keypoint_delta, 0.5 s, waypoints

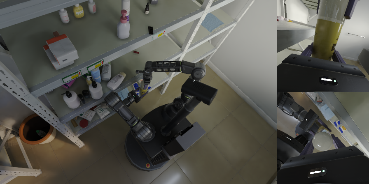R 183 1239 720, 0 100 0, -8 0 100, 67. L 199 1352 732, 76 0 65, 65 0 -76, 65. Camera 2312, 9 88 46, 99 -10 0

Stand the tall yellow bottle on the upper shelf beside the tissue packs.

R500497500502501480498500520 L500499499491501510508501491
